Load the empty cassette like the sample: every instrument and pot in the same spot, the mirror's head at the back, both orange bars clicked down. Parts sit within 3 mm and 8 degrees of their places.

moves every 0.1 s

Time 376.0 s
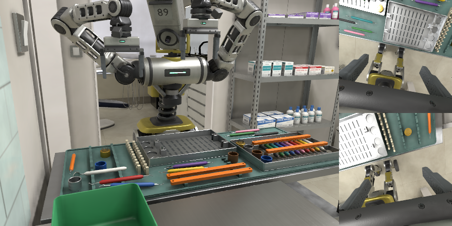C515 R462529474501600499403501476110e403482516 L527514486500600500404500471110e581473533

R482502494499513498500
R477502493498516498500e485511511
R473504493498519497500e483514513
R471507493499522496500e481518512
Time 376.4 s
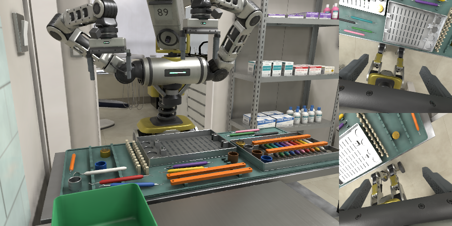C515 R451530471505600496400505502110e397487520 L527514486500600500404500471110e581473533

R470511493500524496500e480522511
R469515493501525495500e481526509
R471519494502526495500e480531508
R474523495503526495500
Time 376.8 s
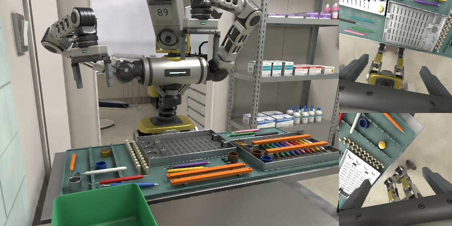C515 R438538469511599495409512540110e388499524 L527514486500600500404500471110e581473533

R479527495504525494500e484536502
R485530494505524495500e487537497
R492532494507523496500e491537491
R499533494507521497500e495537487
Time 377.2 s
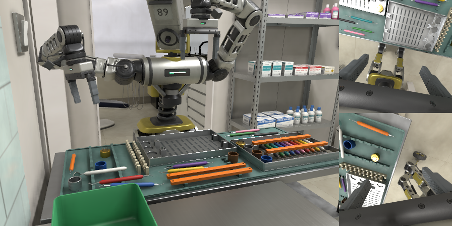C515 R432551466518598499430514571110e382515523 L527514486500600500404500471110e581473533

R506533493507518498500e498536483
R512531492507516499500e501533479
R517528492506514501500
R521525492505512502500e509526474
